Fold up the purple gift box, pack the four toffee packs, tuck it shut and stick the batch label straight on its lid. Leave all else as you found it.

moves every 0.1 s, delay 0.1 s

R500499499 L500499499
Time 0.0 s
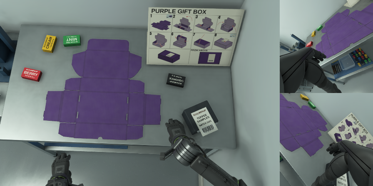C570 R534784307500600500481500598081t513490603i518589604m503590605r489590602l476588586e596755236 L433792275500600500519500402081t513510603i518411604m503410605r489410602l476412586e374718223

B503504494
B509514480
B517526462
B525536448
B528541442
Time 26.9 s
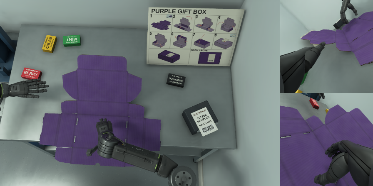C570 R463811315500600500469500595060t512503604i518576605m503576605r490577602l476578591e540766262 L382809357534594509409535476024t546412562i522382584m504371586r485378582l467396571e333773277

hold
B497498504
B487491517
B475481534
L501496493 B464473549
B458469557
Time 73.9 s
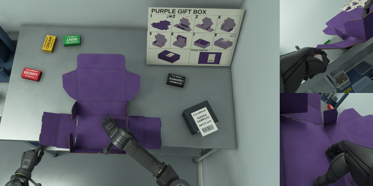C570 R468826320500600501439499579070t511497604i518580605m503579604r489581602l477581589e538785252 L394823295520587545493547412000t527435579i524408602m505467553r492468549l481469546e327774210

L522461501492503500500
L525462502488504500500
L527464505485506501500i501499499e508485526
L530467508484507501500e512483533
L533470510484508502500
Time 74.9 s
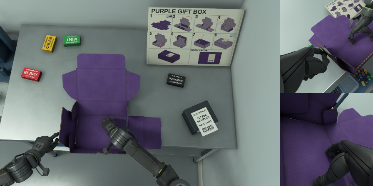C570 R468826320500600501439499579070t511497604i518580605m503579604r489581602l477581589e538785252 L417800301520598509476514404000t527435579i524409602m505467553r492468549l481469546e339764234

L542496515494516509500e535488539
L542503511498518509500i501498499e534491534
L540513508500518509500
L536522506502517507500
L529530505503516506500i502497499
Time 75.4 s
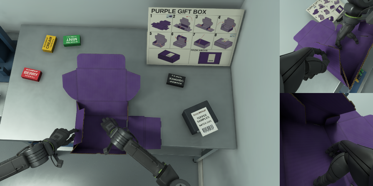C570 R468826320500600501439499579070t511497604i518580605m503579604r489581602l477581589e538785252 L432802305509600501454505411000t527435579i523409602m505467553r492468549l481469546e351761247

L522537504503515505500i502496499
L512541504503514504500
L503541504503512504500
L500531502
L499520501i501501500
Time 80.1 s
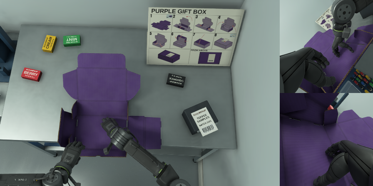C570 R468826320500600501439499579070t512497604i518580605m503579604r489581602l477581589e538785252 L444802291509596527471529409030t513482605i517439605m503439605r489438602l477436592e358761252

L506532501e514496509
L503530504499497501500e513499508
L502526508498498501500e509502506
L501522512497498501500
L501515515495498501500
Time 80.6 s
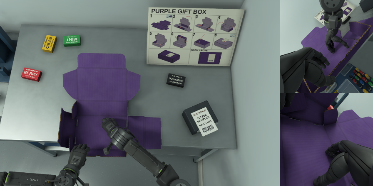C570 R468826320500600501439499579070t512497604i518580605m503579604r489581602l477581589e538784252 L446812292507596528475529408030t513482605i517439605m503440605r489438602l477437592e362761255

L501506517493497501500
L500500517491496502500
L499497516489496502500
L497499516488495503500
L495501515486495503500
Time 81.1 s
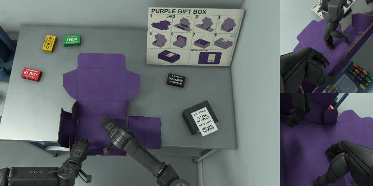C570 R468826320500600501439499579070t512497604i518580605m503579604r489581602l477581589e538785252 L445816298504598517479517404030t513482605i517439605m503440605r489438602l477437592e365760256

L495502512489496502500t499500500
L497501507493497501500
hold
hold
Lt499498499
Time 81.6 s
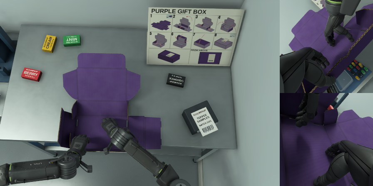C570 R468826320500600501439499579070t512497604i518580605m503579604r489581602l477581589e538785252 L444816301502600506483506402031t513483605i517439605m503440605r489438602l477437592e367759257

hold
hold
Lt498498500
hold
L499501501
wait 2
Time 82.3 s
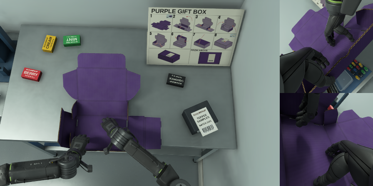C570 R468826320500600501439499579070t512497604i518580605m503579604r489581602l477581589e538785252 L444816301501600506483506402031t512483605i517439605m503440605r489438602l477437592e366759257

Lt499498500
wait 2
Lt500499500i500504500m500504500r500505500l500504500
Li500505500m500505500r500506500l500505500
Li500505500m500505500r500506500l500505500
Li500505500m500505500r500506500l500505500
Li500505500m500505500r500506500l500505500
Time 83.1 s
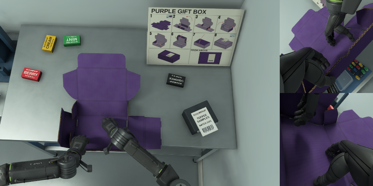C570 R468826320500600501439499579070t512497604i518580605m503579604r489581602l477581589e538785252 L444816301501600506483506402026t512483605i517444605m503445605r489445602l477442592e366759257

Li500505500m500505500r500506500l500505500
Li500505500m500505500r500506500l500506500
Li500505500m500505500r500506500l500506500
Li500505500m500506500r500506500l501506500
Li500506500m500506500r500505499l501506500
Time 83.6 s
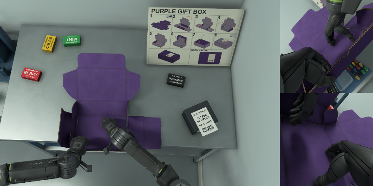C570 R468826320500600501439499579070t512497604i518580605m503579604r489581602l477581589e538785252 L444816301501600506483506402018t512483605i517452606m503452606r489454603l476451592e366759257

Li500506500m500505500
Lt501490499i500503499m500501499r500503500l500505500
Lt502478494i500507496m500502497l500503500
Lt503467488i499511493m501505496
Lt504468484i499512492m501506496
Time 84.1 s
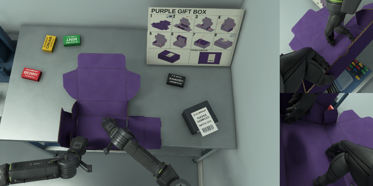C570 R468826320500600501439499579070t512497604i518580605m503579604r489581602l477581589e538785252 L444816301501600506483506402001t513473603i517460604m503458604r489459602l477458592e366759257

Lt504475487i500513492
Lt504475487i501518491m500507497r500503500l500502500
Lt503476488m500508497
Lt503475488i499519491
Lt503473487i499520490m501509496
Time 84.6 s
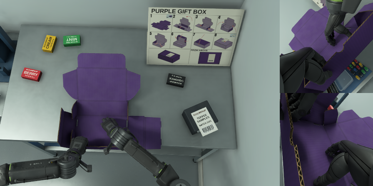C570 R468826320500600501439499579070t512497604i518580605m503579604r489581602l477581589e539785252 L443816301501600506483506402000t513469602i517459604m503460603r489461603l477459592e366759257

hold
hold
hold
R502507499
R502493499
R502476499
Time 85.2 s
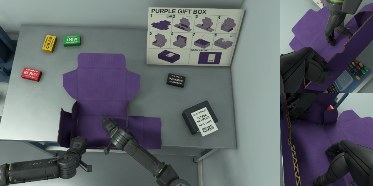C570 R468826320500600501439499579070t512497604i518580605m503579604r489581602l477581589e539785252 L443816301502600506483506402000t513470603i517460604m504461604r489462603l477460592e366759257

R501458499
R501445499
R503442499500499502500
R505450500501499503500
L500501499
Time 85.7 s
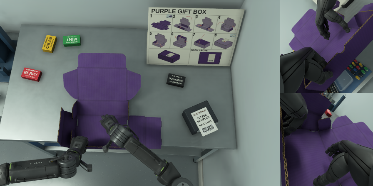C570 R469809320499600500439499579070t512498604i518580605m503580605r489581602l477581589e540777253 L444816301502600506483506402000t513470603i517460605m504461604r489462603l477460592e366759257

hold
R500494499
R500498499
hold
L500499499
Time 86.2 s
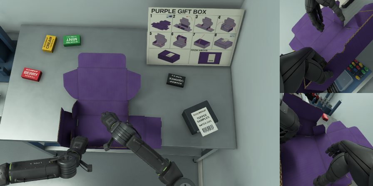C570 R470804320497600501438498579070t512498604i518580605m503580605r489581602l477581589e540776253 L444816301501600506483506402000t513470603i517460605m504461604r489462603l477460592e366759257

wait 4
R501495499 L500500499
R503492500500499502500
R512489502501496507500
R522489505502493513500
R531493508503491517500
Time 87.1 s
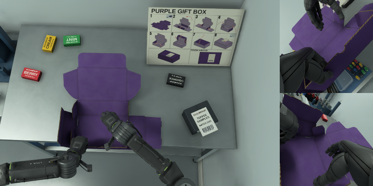C570 R471801321494600501437495577070t512498604i518580605m503580605r489581602l477581589e542776252 L444816301502600506483506402000t513470603i517460605m504461604r489462603l477460592e366759257

R535497509504491520500
R536501510505491521500
R536503510505491521500
R536504510505491521500
R536504510504491520500
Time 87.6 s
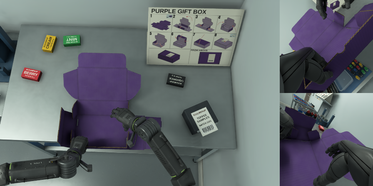C570 R483801325468595503431474568069t512498604i518580605m503580605r489581602l477581589e550785245 L444816301501600506483506402000t513470603i517460605m504461604r489462603l477460592e366759257

R536504510504491520500
R533504510504491520500
R524503507504493515500
hold
hold
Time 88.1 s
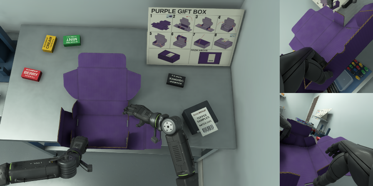C570 R495802329445583503433454558070t512498604i518580605m503580605r489581602l477581589e548791244 L444816301501600506483506402000t513470603i517460605m504461604r489462603l477460592e366759257

hold
hold
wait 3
R499498498
R499498497
hold
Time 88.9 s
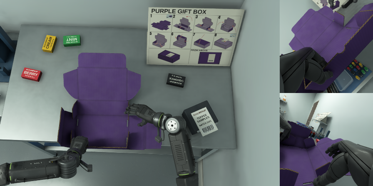C570 R496802329443582503433452557070t512498604i518580605m503580605r489581602l477581589e548791244 L444816301501600506483506402000t513470603i517460605m504461604r489462603l477460592e366759257

Lt503473487i498519489m500508495
R500499498
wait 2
Ri500501500
Rt512506501i500506498m500503500
Rt537527497i502517494m500514499r500507499l499502499
Rt548550483i503530484m500532493r499517497l497506497
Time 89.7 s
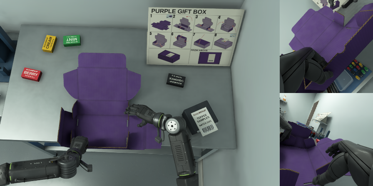C570 R496802329443582503433452557068t527505606i518587604m503585606r489582602l476582589e548791244 L444816301501600506483506402000t513471603i518460604m504462604r489462603l477460592e366759257

Rt535566467i504531481m501539485r497531488l494512492
Rt500566460i503520486m501532482r496530483l492516487
Rt485545471m500515490r497519487l493516486
Rt488521485i501505495m500508493r499509492
Rt494507494r499506494
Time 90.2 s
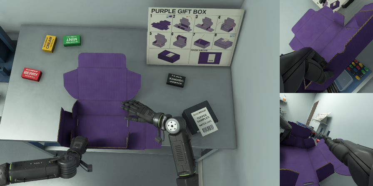C570 R496802329443582503433452557025t551585563i522618585m504627588r486618586l467602573e548791244 L444816301501600506483506402000t513471603i518460604m504462604r489462603l477460592e366759257

R499501499t496502500m500502497l499502498
R499517500i500502497l500500499
R499535500500501500500e495513498
R499543500m500499500e494515498
R499540499i500501499m500499500l500499501
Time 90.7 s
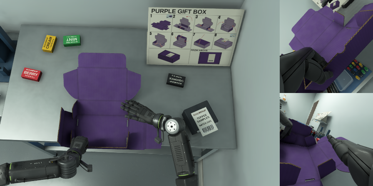C570 R496810329443582503434452558023t547587563i522620583m504626589r485622582l467602574e548794243 L444816301501600506483506402000t513471603i517460604m504462604r489462603l477460592e366759257

R499530498m500499500
R500523495m500504495l499502497
R500514491500498500500i500502498
R501507486500497500500
R502503484500494500500m499502497
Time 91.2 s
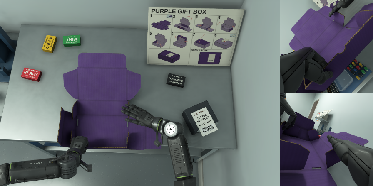C570 R496818327443582503433452557024t547587563i522621581m504627588r485622581l467601574e547798241 L444816301501600506483506402000t513471603i517460604m504462604r489462603l477460592e366759257

R504500482500492500500l500502497
R504500482499490500500m499503496r501499502
R505501482499490500500m500503495r501498502
R505503483499489500500m500500499
R505504483500489500500r501497503
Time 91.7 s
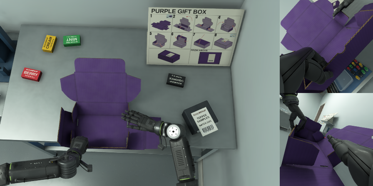C570 R498819320443582496427452549024t547587563i522621581m504627588r485623581l467601574e549799240 L444816301501600506483506402000t513471603i517460604m504462604r489462603l477460592e366759257

R504506483500489500500m500499500
R504507483500489499500m500503496r500498503e500497502
R503509484499489499500e500495502
R503510485499490499500e500495502
R502511486500493499500e502500499
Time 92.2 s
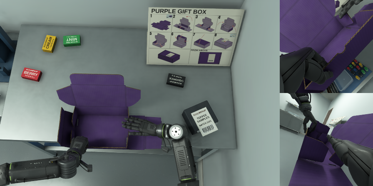C570 R499822314445582488421452538024t547587563i522621581m504626590r486623580l467601574e550798240 L444816301501600506483506402000t513471603i517460604m504462604r489462603l477460592e366759257

R502512487502496499500r499497503e504504495
R501513491506498498500e505506493 Lt502473487m501508494
R501512497511499497500r498497504
R501511501514500496500
R501510504516500495500r498496505l500499501 Li498519489m501507496
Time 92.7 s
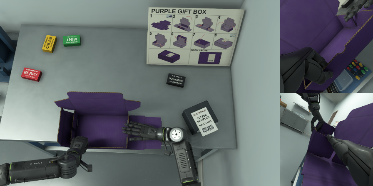C570 R500826312447584494418450530024t547587563i522621581m504626589r486624579l467602574e552800237 L444816301501600506483506402000t513471603i517461604m503462603r489462603l477460592e366759257

R501511505517500495500i501500500l499502498
R500512505516500495500r497494506
R500510503512500496500i502498502m500503496 Lt501473487i498520488m500509494
Rl500500499
Ri503496505m501503496l500500499
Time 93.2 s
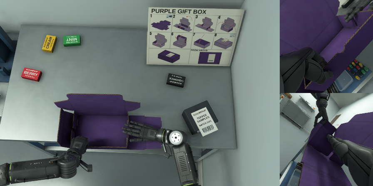C570 R501828314449586511417448520026t547587563i519625575m503627589r486622581l466603572e553802235 L444816301501600506483506402000t513471603i517460604m504462603r489462603l477460592e366759257

Ri504495506m501503495
Ri504495506m502503495r497495505l500499500
Ri505494506m502503495l500502498
Ri506494506m502503495
Ri507494506m500500499r497495505
